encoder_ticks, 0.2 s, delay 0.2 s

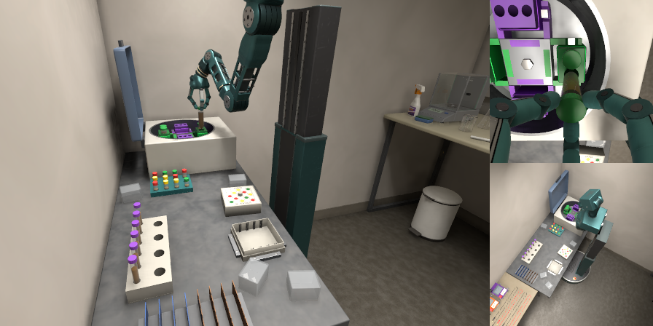R joints 81 22 111 28 -102 148, 195 -414 296, 0 0 -100, -82 58 0, 28, tips 0 -22 152, 19 11 152, -19 11 152. Torso joints 820. Base. Camera 526 893 610, -37 -83 -42, -92 40 3
2972,2302,3313,2367,893,3729,28,0,-22,152,19,11,152,-19,11,152,820,0,0,2048

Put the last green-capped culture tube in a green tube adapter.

2969,2282,3290,2359,930,3708,13,0,-15,149,9,6,147,-8,5,147,820,0,0,2048
